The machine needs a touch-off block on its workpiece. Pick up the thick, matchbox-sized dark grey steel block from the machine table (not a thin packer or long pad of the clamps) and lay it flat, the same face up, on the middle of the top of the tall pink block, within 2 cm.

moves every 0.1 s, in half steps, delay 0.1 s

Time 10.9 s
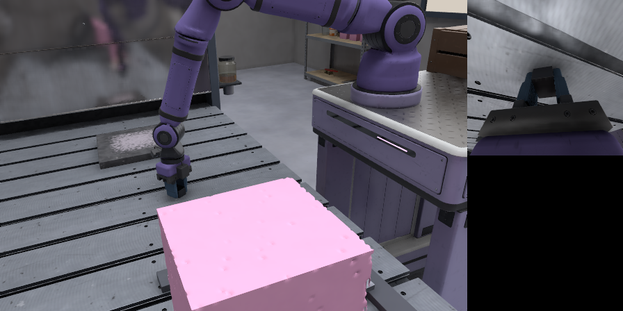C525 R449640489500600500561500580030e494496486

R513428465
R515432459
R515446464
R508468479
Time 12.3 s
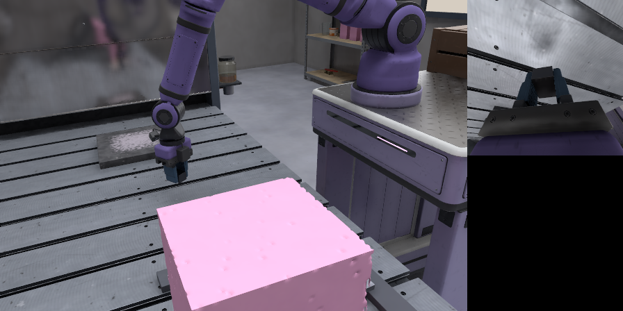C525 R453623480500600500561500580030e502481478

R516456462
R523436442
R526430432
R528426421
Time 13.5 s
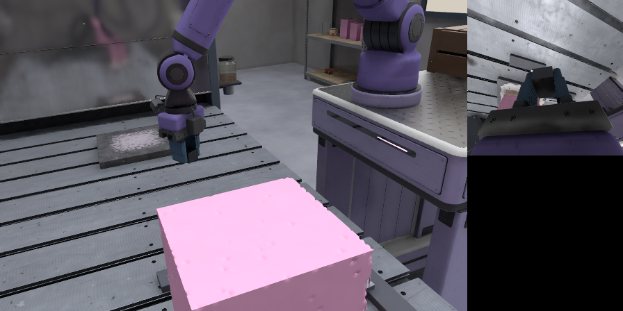C525 R469585433500600500561500580030e532455452

R535440409
R535442406
R535444406
R535446406
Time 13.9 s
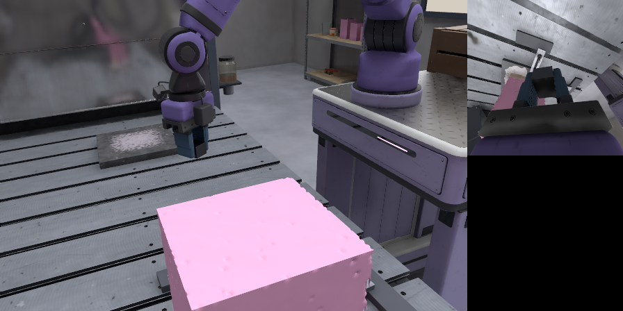C525 R477572413500600500561500580030e545451444

R536450407
R536452405
R537452403
R538454401
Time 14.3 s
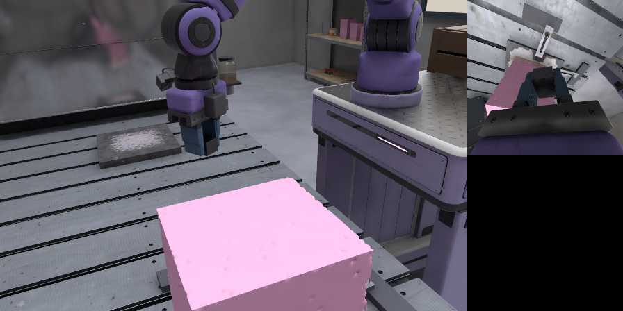C525 R484562392500600500561500580030e554449438

R538458401
R538462401
R538466399
R538474399
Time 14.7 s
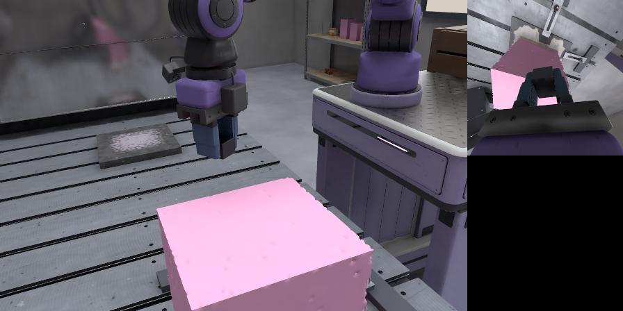C525 R492554370500600500561500580030e561452430

R537482400
R537492406
R532506417
R527524433
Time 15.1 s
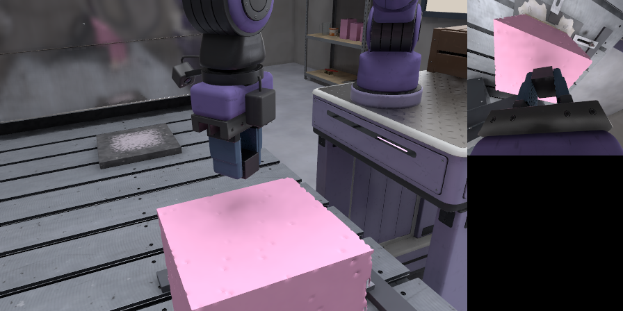C525 R500552348500600500561499580030e564460421

R520536453
R511542471
R505540486
R501530498
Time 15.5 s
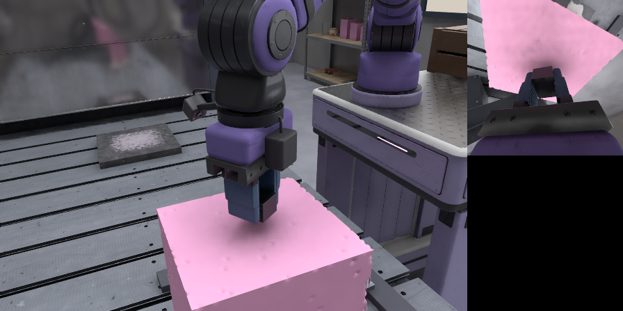C525 R503560339500600500561500580030e564470414

R503520502
R500508503
hold
R500498503
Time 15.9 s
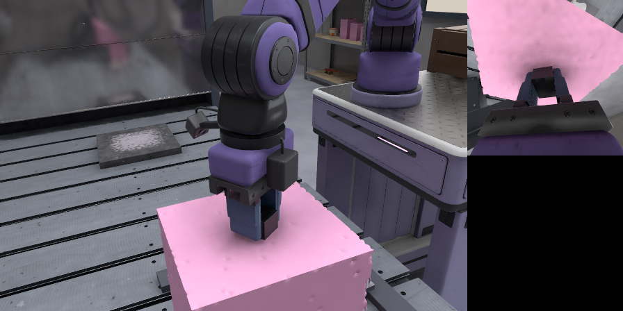C525 R504565338500600500561500580030e564473413

hold
R502498504500500500524
hold
hold
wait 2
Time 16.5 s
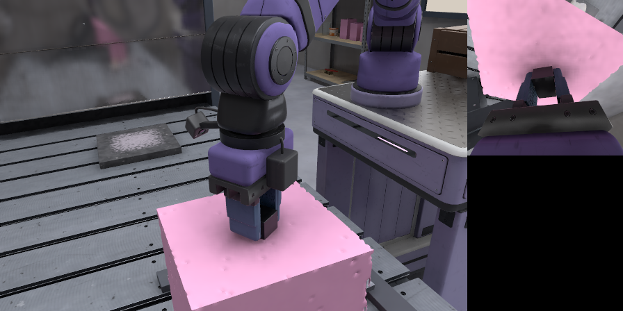C525 R504565338500600500561500580042e563472413

R502498501
R502492501500500500540
R502468504
R504436505
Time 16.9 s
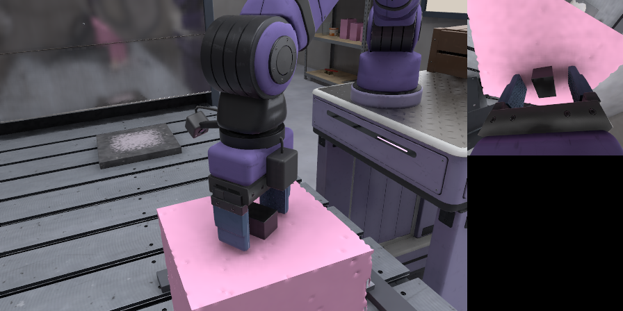C525 R504564338500600500561499580085e563472413

R507412510
R511402518
R514410525
R515430526
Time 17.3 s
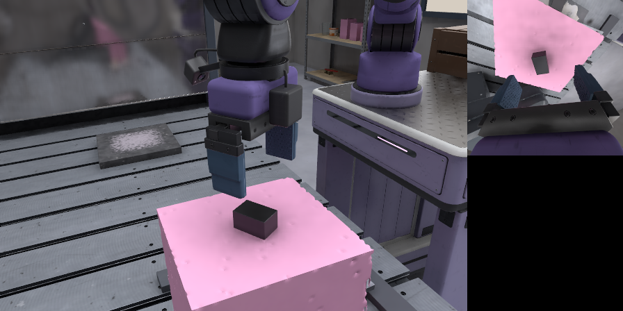C525 R505545341500600500561500580094e566464418

R512462517
hold
hold
hold
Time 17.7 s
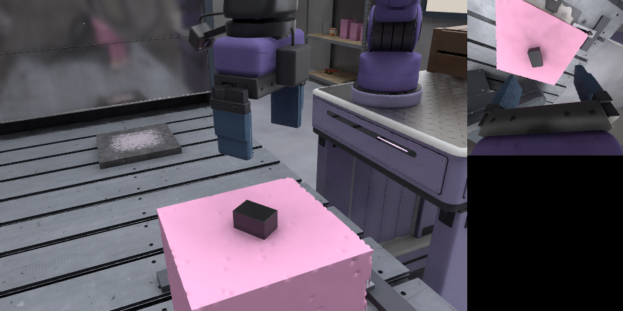C525 R507539344500600500560500580094e569457422

hold
hold
R502496504
hold
R502496504
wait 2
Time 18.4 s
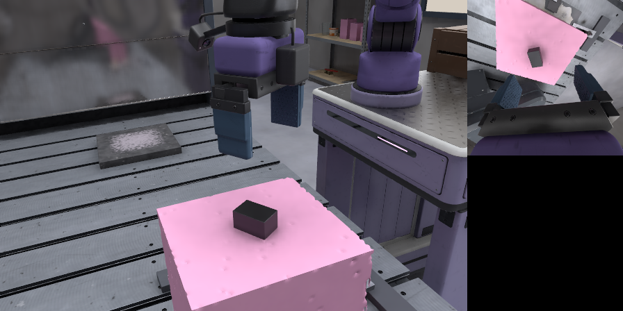C525 R507539344500600500560500580094e569457422

hold
hold
hold
hold
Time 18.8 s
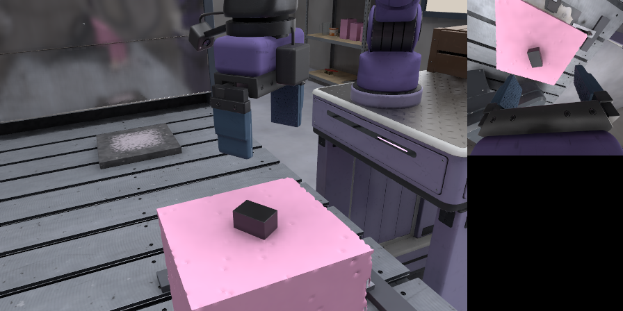C525 R507539344500600500560500580094e569457422

hold
hold
hold
hold
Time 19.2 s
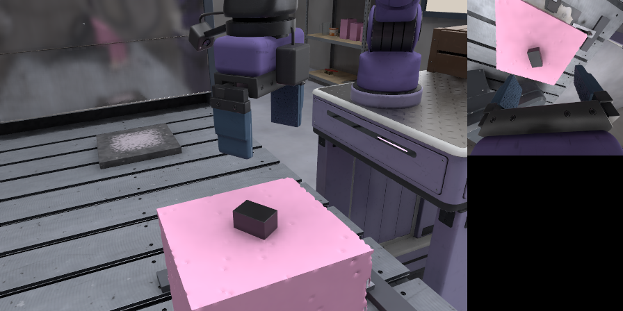C525 R507539344500600500560500580094e569457422

done
